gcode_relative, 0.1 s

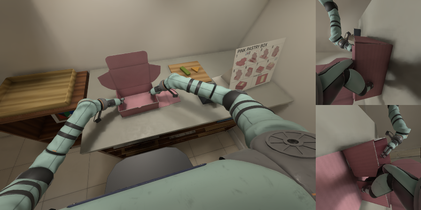R 539 -111 831, 47 4 -88, -10 100 0, 0, tips 12 32 104, 17 41 105, 2 41 104. L 520 117 841, 64 -7 -77, 0 100 -10, 7, tips 8 -33 101, 15 -52 104, 3 -52 104. Base. Head -14 53. Camera 104 -18 1398, 51 -15 -85, -25 -97 2

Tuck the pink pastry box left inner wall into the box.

T1 G91 G1 X0.0 Y0.0 Z0.0 A0.0 B0.0 C0.0 S0.1
T2 G91 G1 X0.5 Y-0.3 Z2.8 A0.0 B0.0 C0.0 S0.4
T2 M100 (thumb) 2.2 -3.6 -0.5
T2 M100 (index) 0.6 2.3 -0.4
T2 M100 (middle) 0.2 0.9 0.1
